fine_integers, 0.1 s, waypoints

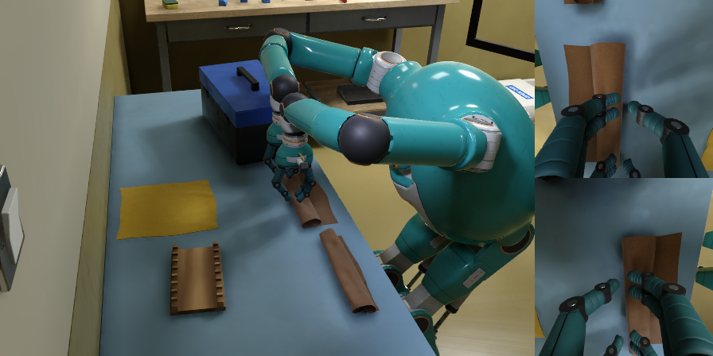R 439 -70 50, 0 0 -100, -100 1 0, 11, tips 0 -15 146, 12 13 147, -12 13 147. L 441 48 48, 0 0 -100, 100 0 0, 10, tips 0 14 145, 12 -13 146, -12 -13 146. Base. Camera 745 1181 788, -18 -84 -51, -98 21 0
43877,-6970,4966,-22081,22315,-43,1078,0,-1482,14617,1152,1297,14704,-1152,1315,14679,44097,4776,4768,22238,22134,13,1032,0,1426,14536,1151,-1292,14640,-1152,-1340,14640,0,0,0

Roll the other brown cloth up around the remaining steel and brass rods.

44041,-7011,3897,-22075,22314,-43,1008,0,-1490,14607,1152,1284,14662,-1152,1305,14682,44261,4734,3952,22224,22126,36,1053,0,1488,14556,1151,-1304,14636,-1152,-1335,14633,36,27,0
